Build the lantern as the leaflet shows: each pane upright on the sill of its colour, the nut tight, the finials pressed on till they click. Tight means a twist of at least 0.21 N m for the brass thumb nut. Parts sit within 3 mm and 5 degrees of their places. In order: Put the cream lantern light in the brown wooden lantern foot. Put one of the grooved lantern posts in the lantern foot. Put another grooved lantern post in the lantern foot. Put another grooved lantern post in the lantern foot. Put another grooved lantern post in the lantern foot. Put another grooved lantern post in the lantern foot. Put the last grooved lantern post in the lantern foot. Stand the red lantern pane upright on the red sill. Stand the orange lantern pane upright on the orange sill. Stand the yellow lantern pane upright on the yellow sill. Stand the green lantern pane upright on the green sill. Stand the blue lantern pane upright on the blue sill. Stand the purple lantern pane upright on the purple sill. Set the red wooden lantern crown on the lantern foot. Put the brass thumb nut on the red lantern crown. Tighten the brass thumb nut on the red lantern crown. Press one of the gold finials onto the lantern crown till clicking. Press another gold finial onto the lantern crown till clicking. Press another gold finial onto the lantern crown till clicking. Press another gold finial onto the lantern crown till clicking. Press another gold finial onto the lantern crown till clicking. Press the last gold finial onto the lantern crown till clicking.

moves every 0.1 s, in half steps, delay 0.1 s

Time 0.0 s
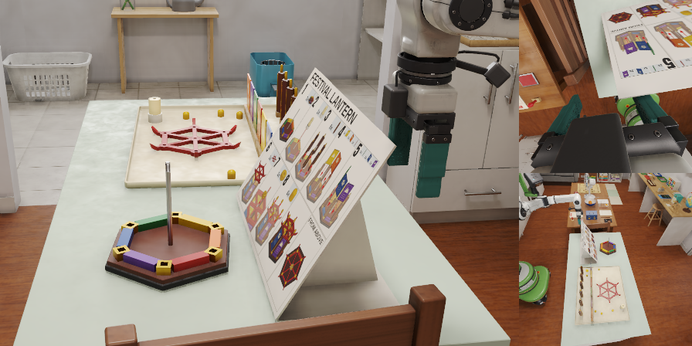C523 R550587442500600500485500599094e632535445

hold
R500492500
R500480500
R501462501
R501442501
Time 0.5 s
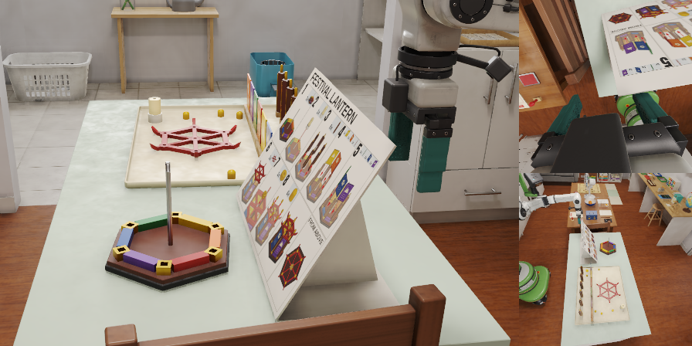C523 R550584442500600500485500599094e632534444

R500432500
R500430500
R500440500e496458493
R500456500e499458493
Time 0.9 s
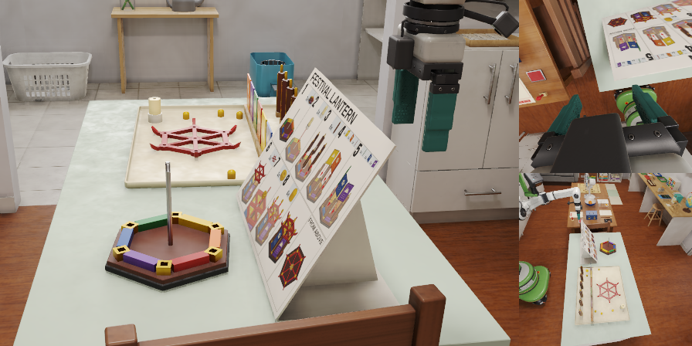C523 R550570442500600500485500599094e631528443

R500476500e499472496
R500490500
hold
hold
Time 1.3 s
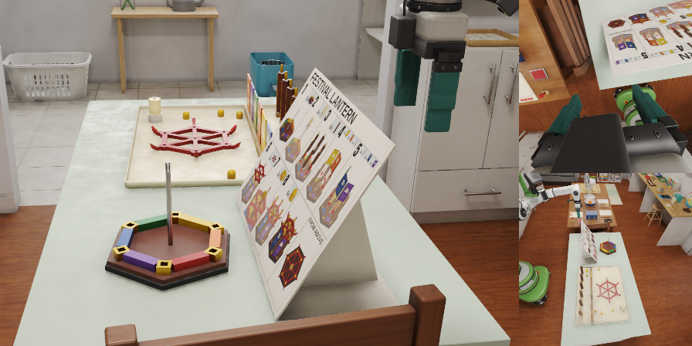C523 R550566442500600500485500599094e631522442

hold
Re496522504
Re493536507
Re493534507
hold
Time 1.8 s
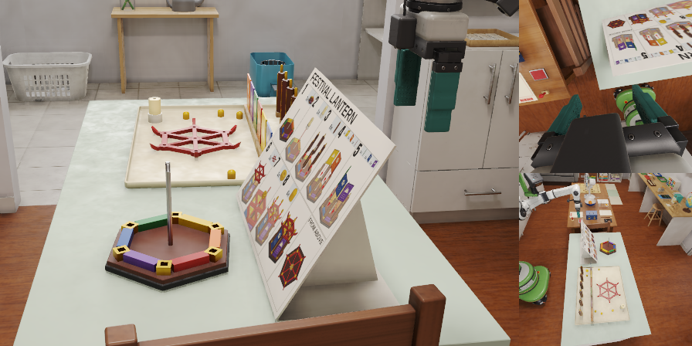C523 R550566442500600500484500599094e630525443

hold
hold
B502498500
B506493500
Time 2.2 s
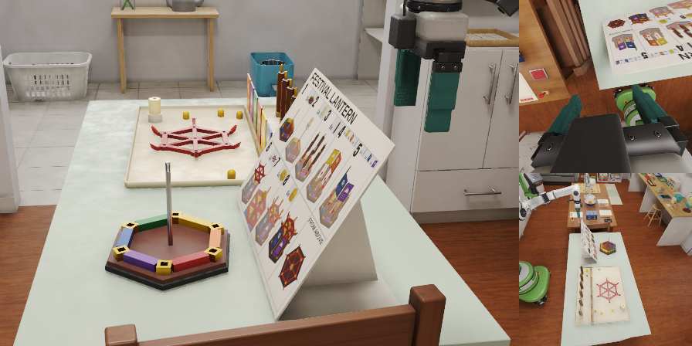C523 R550566442500600500485500599094e630527443

B511487500
B515481500
B519476500
B524472499
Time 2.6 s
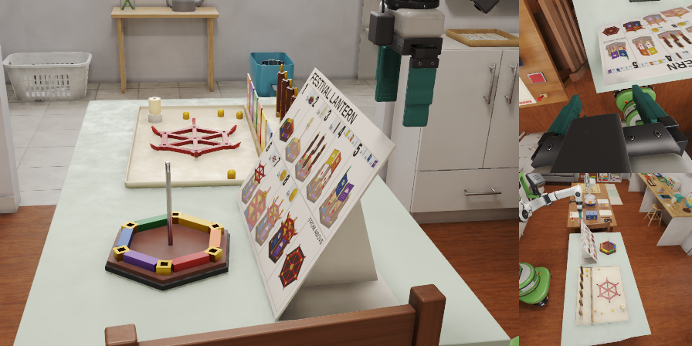C523 R542566449500600500485500599094e622527451

B528467499
B531463500
B534459500
B536456499
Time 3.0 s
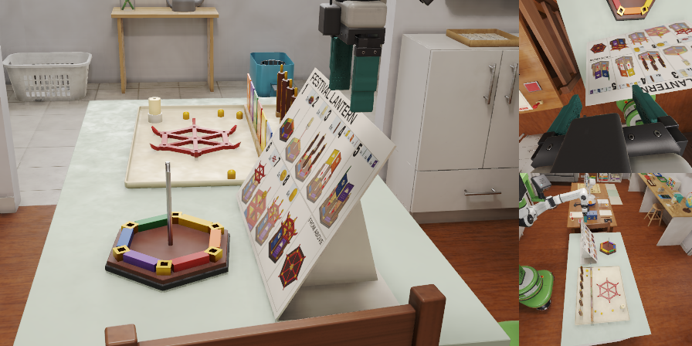C523 R526566463500600500485500599094e605527465

B538454499
B539453499
B539453499
B539453499
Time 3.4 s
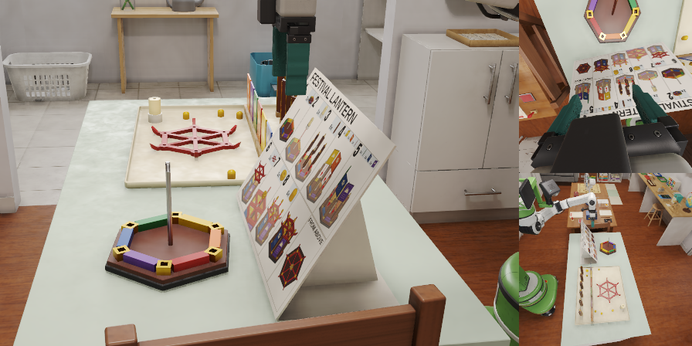C523 R507566479500600500485500599094e590527478

B538454500
B537455500
B535457499
B533461499
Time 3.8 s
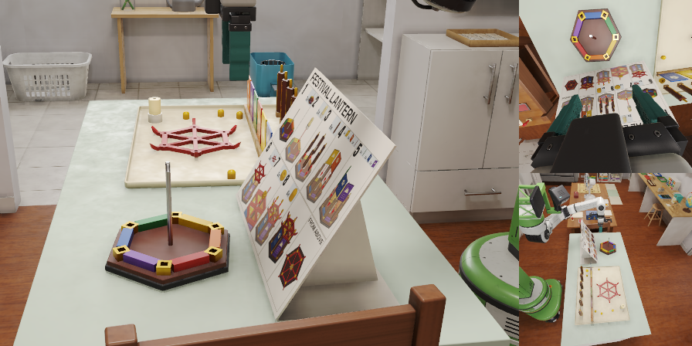C523 R488566497500600500485500599094e570527496

B530465500
B526469500
B521474499
B517479499
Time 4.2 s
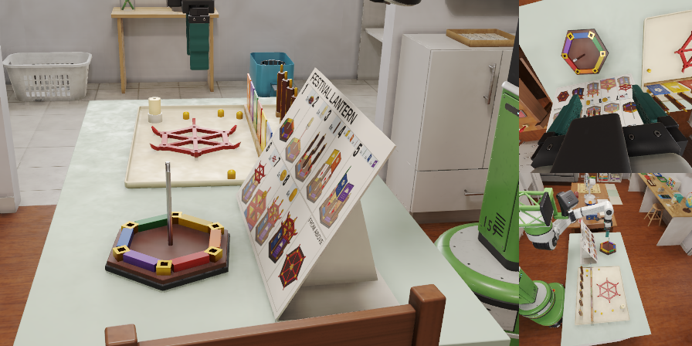C523 R472566512500600500485500599094e552527513

B513485500
B508490500
hold
hold
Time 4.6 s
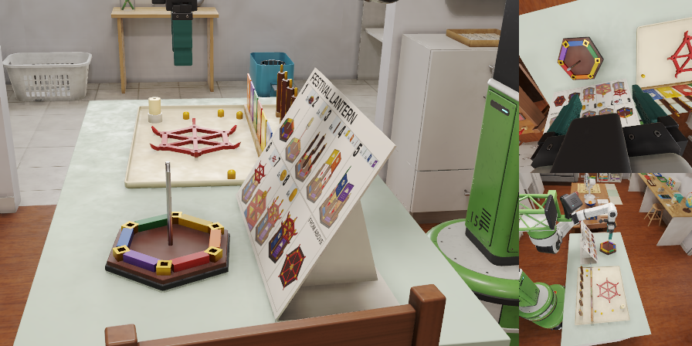C523 R467566516500600500485500599094e547527517

hold
hold
hold
hold
R496506520503496500500e497496500
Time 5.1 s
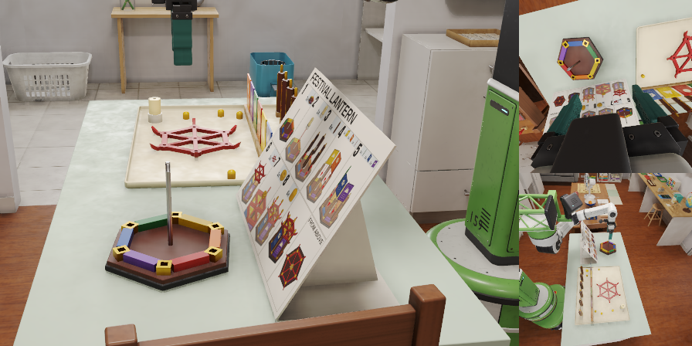C523 R467566516500600500485500599094e547527517

R490514542504490499500e494492500
R486522559504486499500e486484499
R483528570507482499500e483496502
R481532583509478498500e474514507
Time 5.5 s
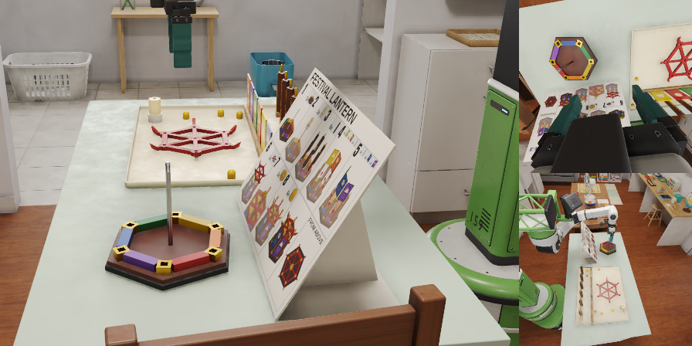C523 R465569523501600502479498598094e546526517

R478536594509476498500
R475538599510476496500
R476538601510474496500
R475538599510474496500e458536522
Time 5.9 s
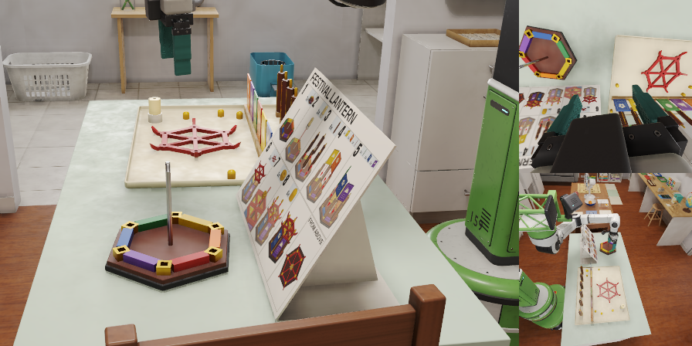C523 R461576543502600509463492592094e539531519

R475538599510476496500
R476538601510476496500
R476538601510476496500
R478536600510476493500e456538535
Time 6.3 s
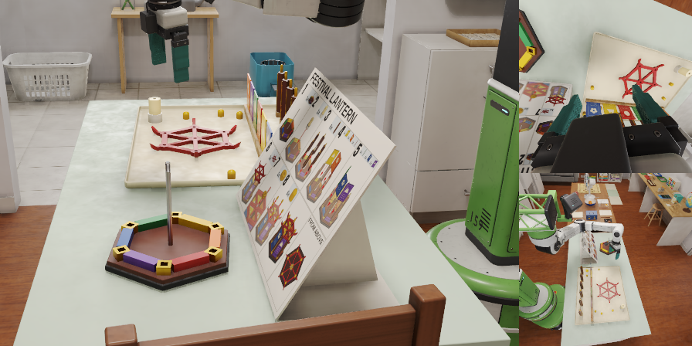C523 R456585564503599516446488583094e530540525

R476538598510474493500e455534536
R475538599510474493500e456536541
R476538601510476493500e456536544
R475536599509476492500
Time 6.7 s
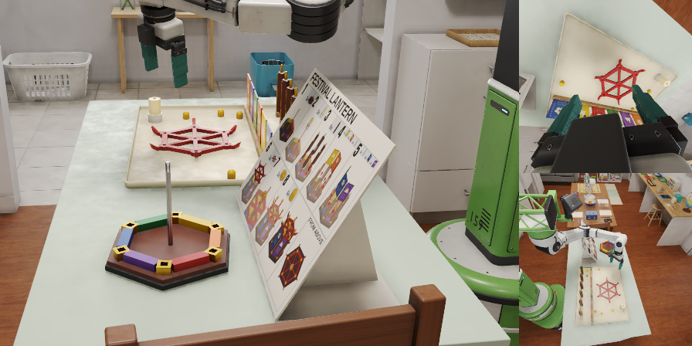C523 R450594588504597525429485569094e518550536

R476538598509476492500
R478536600509476492500
R476536601509476492500
R475538599509476492500
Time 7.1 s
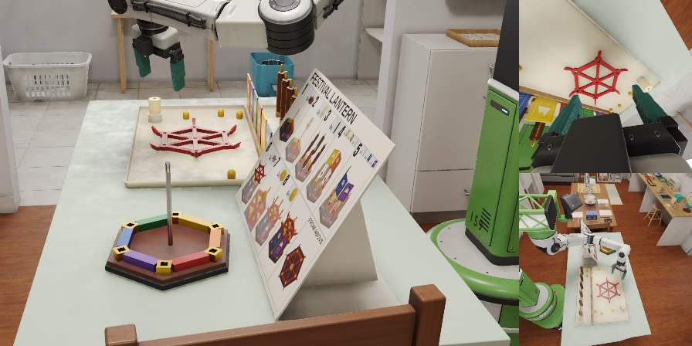C523 R445602610506595532417487554094e509558548

R475538599509476492500
R476538598509476492500
R476536601509478489500
R475536599509478489500
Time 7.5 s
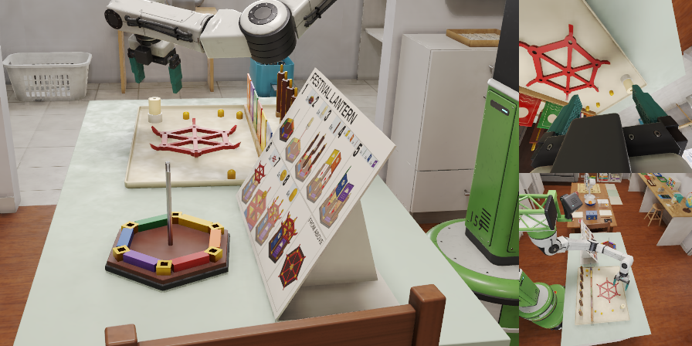C523 R440610629506592538409490539094e503563558

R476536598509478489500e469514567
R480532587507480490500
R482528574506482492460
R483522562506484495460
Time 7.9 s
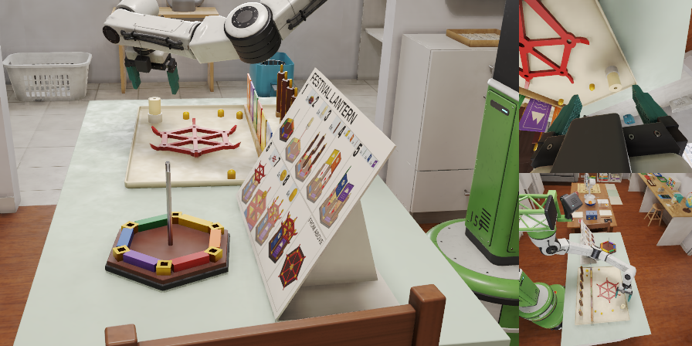C523 R435618651508589545403498522094e495566576

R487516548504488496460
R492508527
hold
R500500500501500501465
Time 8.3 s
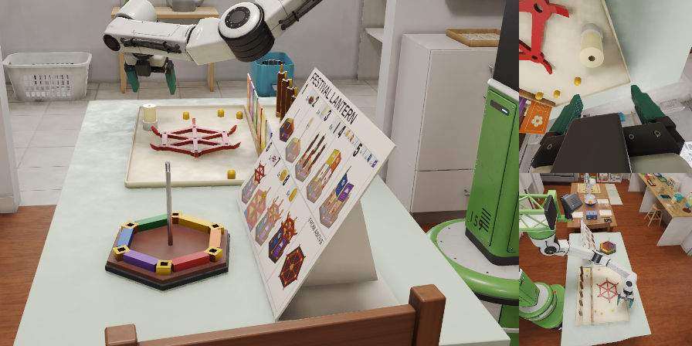C523 R433621660508588547401500516081e493567581

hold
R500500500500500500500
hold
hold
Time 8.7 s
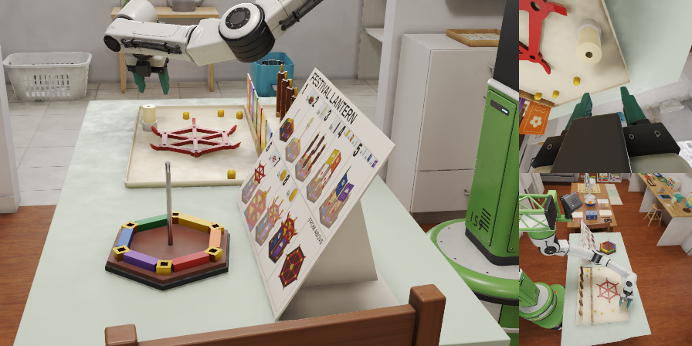C523 R433622660507587548401500516050e494567581

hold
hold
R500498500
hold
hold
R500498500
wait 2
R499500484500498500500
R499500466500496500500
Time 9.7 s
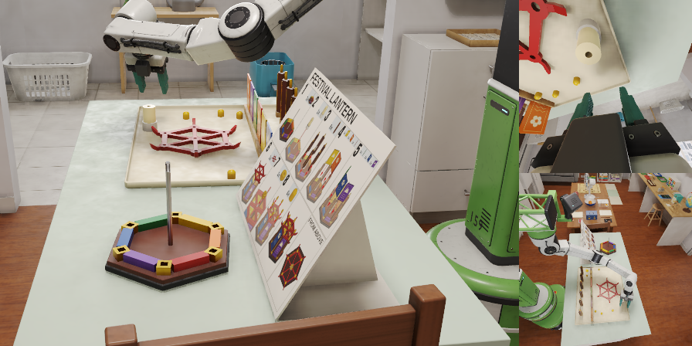C523 R432621660507588548401500516050e493567581

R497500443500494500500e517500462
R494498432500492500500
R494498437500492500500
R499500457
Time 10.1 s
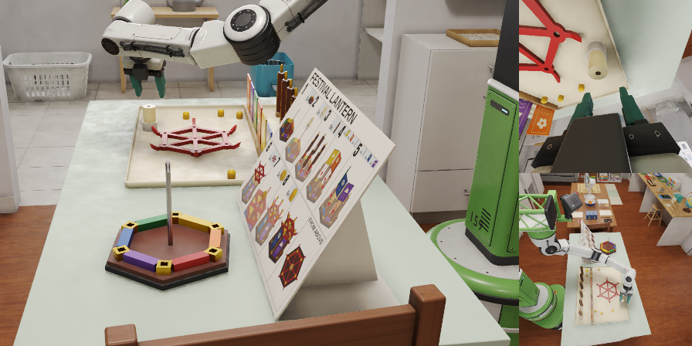C523 R432621649505588548401500511050e497568574

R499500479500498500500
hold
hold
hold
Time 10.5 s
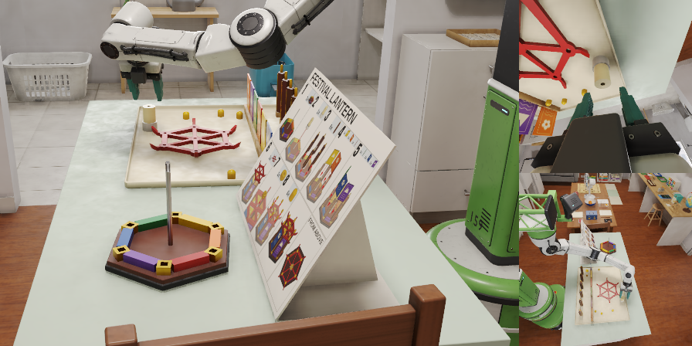C523 R431621643504587548400500509050e499568571

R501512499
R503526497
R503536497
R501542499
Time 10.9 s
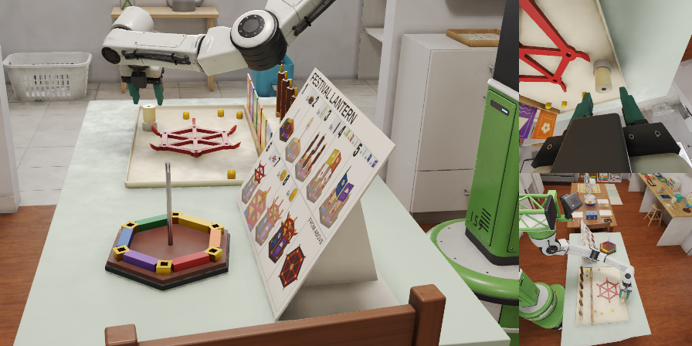C523 R431625643504587548400500509050e500569572

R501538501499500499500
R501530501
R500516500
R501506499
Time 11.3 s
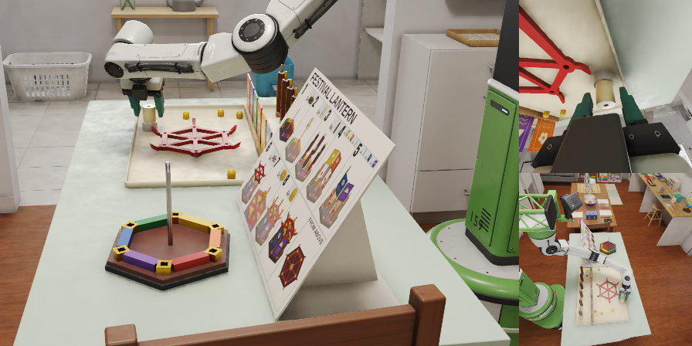C523 R432633643505588548400501509050e501572575

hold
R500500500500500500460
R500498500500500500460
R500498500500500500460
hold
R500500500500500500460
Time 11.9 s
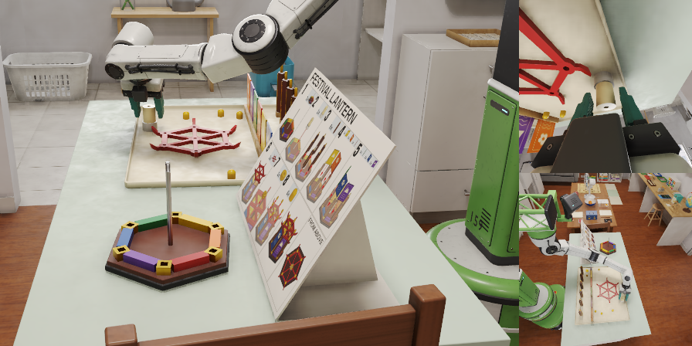C523 R432633643505588548400500509044e501572575

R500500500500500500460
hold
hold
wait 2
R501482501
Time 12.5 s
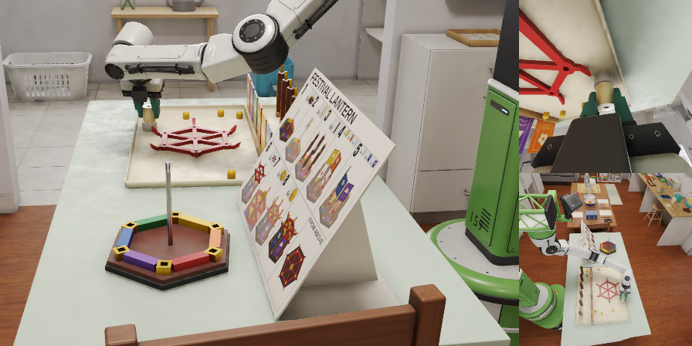C523 R432633643505588548400500509030e501572575

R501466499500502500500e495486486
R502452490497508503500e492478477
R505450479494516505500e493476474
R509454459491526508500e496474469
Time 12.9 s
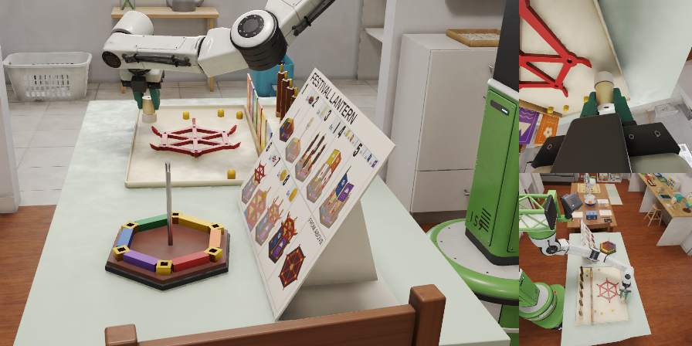C523 R432624641505589546401498515030e499568570

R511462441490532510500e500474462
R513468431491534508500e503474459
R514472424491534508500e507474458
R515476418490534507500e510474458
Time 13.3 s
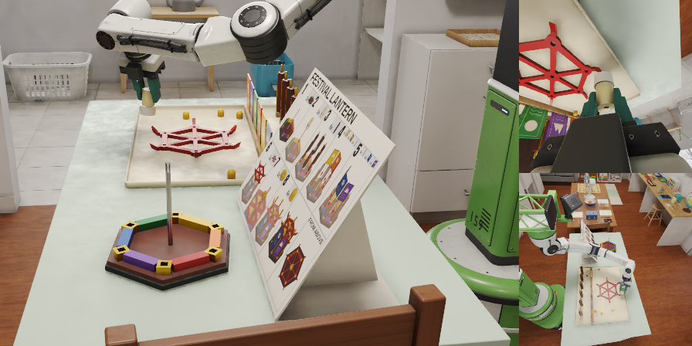C523 R434618628509592539407494535030e500564564

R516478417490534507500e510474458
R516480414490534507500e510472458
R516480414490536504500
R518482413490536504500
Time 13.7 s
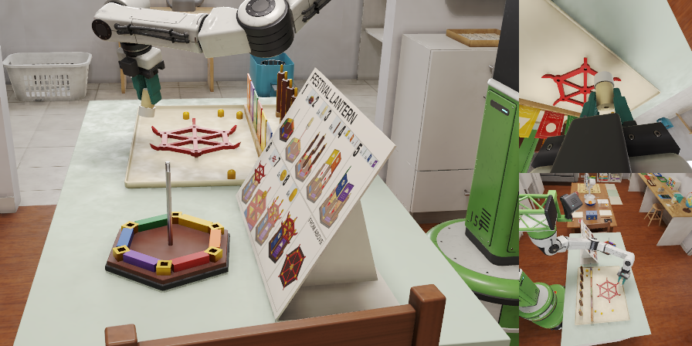C523 R438613610512595529419492558030e503559555

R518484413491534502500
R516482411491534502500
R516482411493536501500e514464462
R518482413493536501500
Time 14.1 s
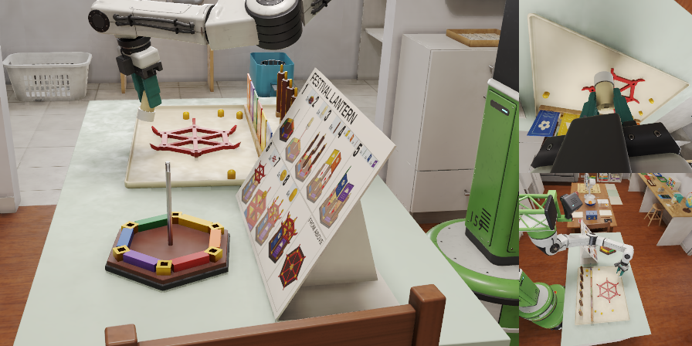C523 R441610591516597519437495578030e506553547

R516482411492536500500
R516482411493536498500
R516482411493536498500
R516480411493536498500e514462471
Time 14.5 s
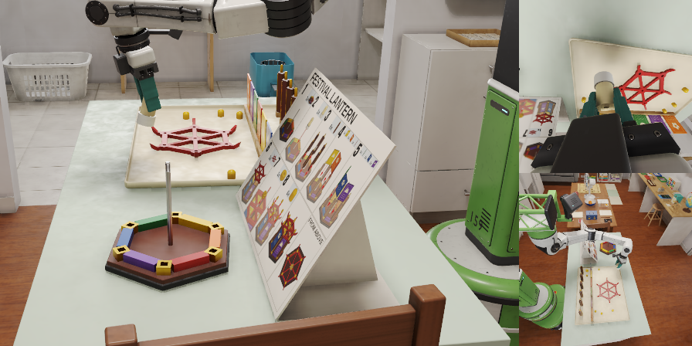C523 R445606572520597510461499592030e510546539

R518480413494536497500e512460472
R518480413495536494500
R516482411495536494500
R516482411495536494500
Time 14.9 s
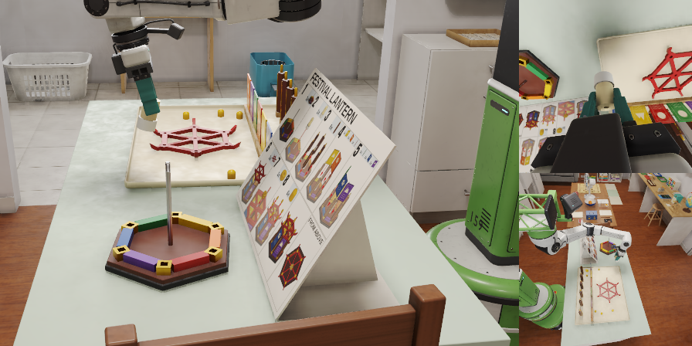C523 R448602553524597500487504599030e513539533

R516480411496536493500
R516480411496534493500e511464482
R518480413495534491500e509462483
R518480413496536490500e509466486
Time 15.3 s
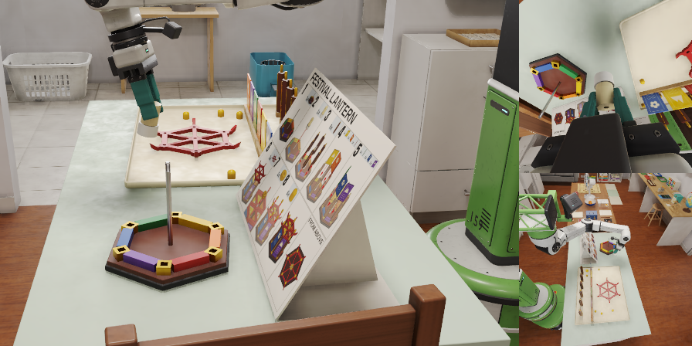C523 R452598532529595489516507598030e517530528

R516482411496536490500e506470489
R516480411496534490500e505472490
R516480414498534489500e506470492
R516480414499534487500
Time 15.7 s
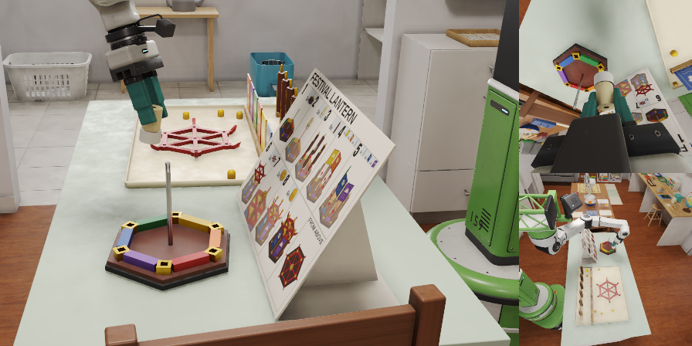C523 R455594515532593480539507592030e518525527

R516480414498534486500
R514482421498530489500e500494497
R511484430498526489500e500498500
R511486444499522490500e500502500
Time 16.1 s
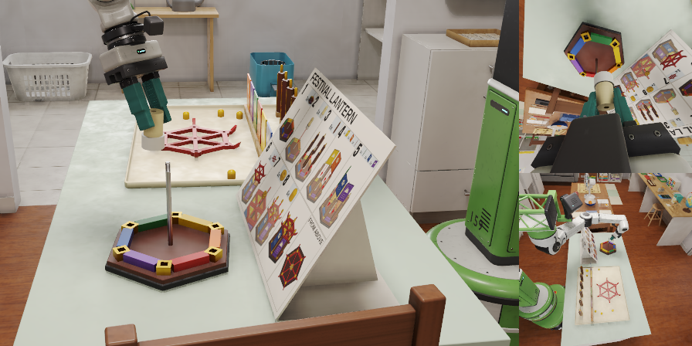C523 R458590498535589472559502581030e518521526

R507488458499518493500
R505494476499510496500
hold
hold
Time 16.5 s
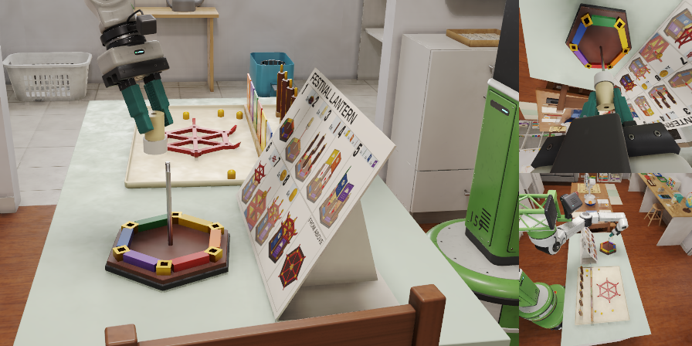C523 R460589490536588467568500574030e518521526

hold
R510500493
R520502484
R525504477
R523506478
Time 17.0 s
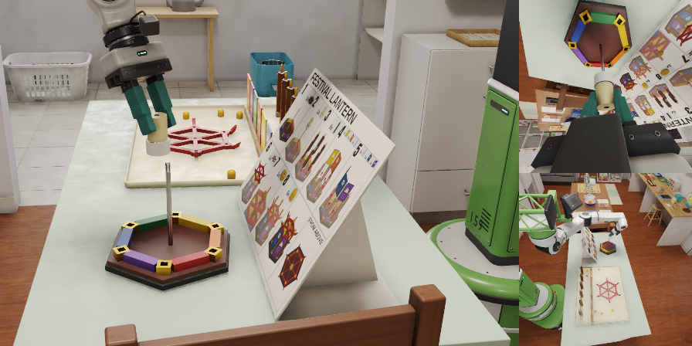C523 R462589487536587467568500574030e521521524

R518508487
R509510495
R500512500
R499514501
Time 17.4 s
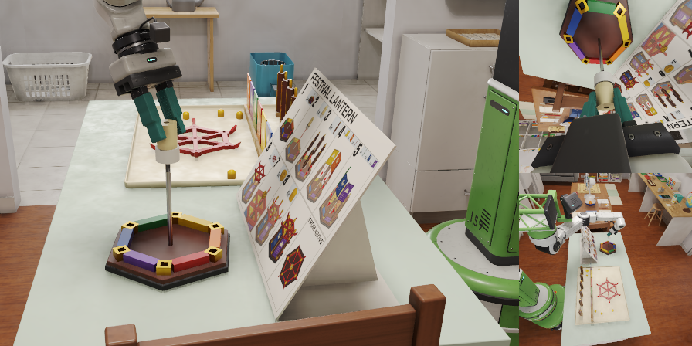C523 R465591485536588467568500574030e523522524

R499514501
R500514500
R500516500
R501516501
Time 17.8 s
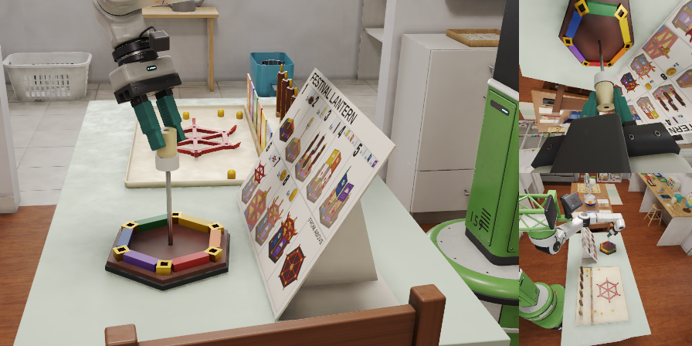C523 R465594485536587467568500574030e522524524

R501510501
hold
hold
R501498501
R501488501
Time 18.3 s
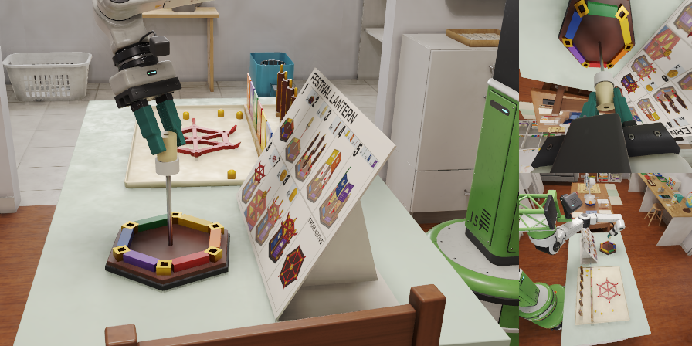C523 R465595485536587467568500574030e522525524

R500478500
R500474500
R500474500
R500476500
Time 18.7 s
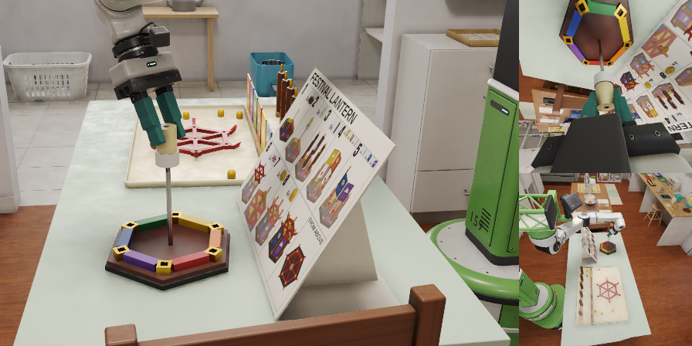C523 R465591485536588467568500574030e523523524

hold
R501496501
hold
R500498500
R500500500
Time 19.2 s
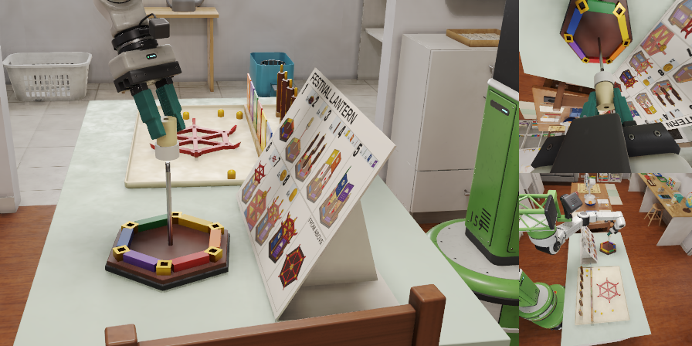C523 R465589485536587467568500574030e523522523

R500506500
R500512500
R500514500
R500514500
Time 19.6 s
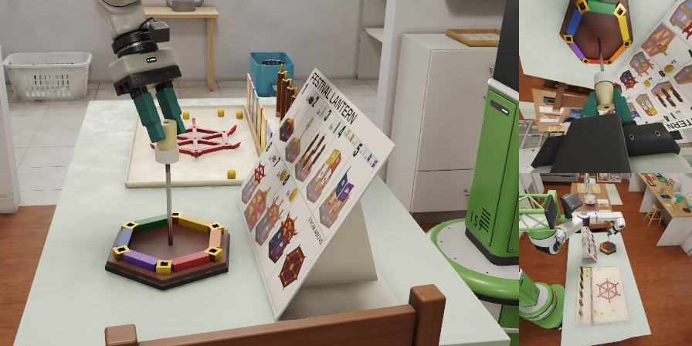C523 R465591485536588467567500574030e523523524

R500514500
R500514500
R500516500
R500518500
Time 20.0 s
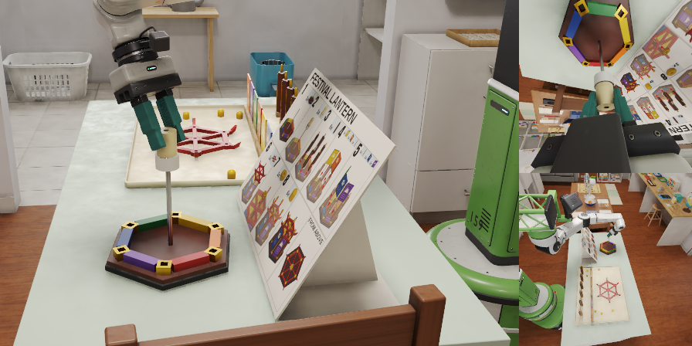C523 R465594485536587467567500574030e522524524

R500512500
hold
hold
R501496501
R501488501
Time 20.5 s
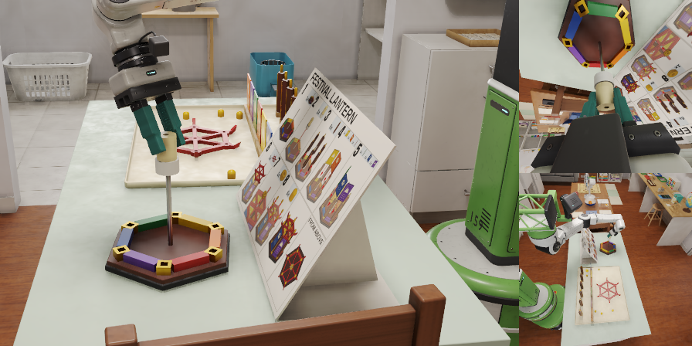C523 R465596485536587467567500574030e522525525

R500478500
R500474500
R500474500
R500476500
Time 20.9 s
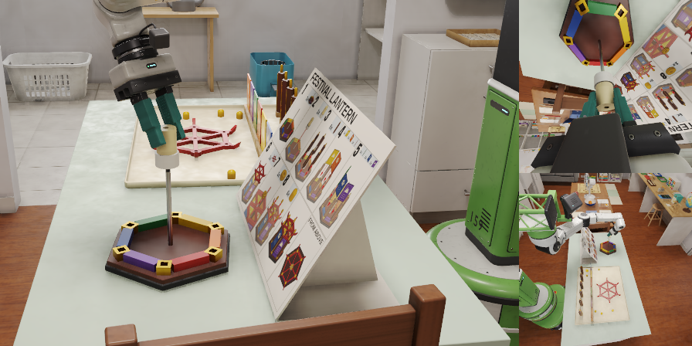C523 R465592485536588467568500574030e523524524

R500484500
hold
hold
hold
R501506501
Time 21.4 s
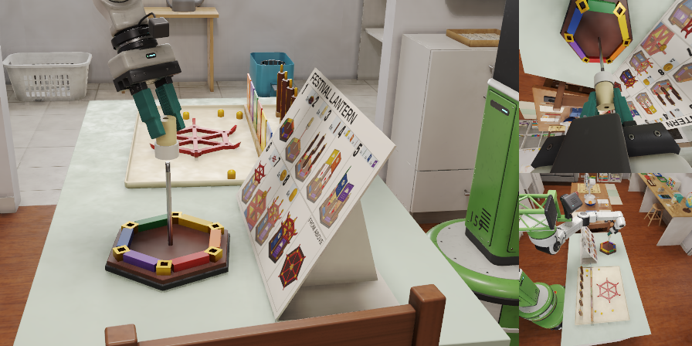C523 R465589485536587467568500574030e523522523

R501512501
R501514501
R500512500
R500510500
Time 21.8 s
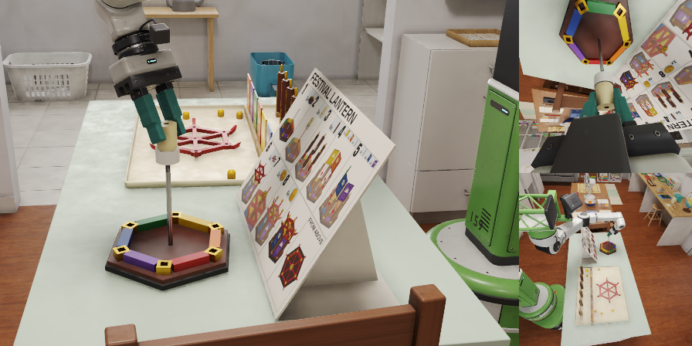C523 R465591485536587467568500574030e523523524

R500510500
R500512500
R500514500
R501516501
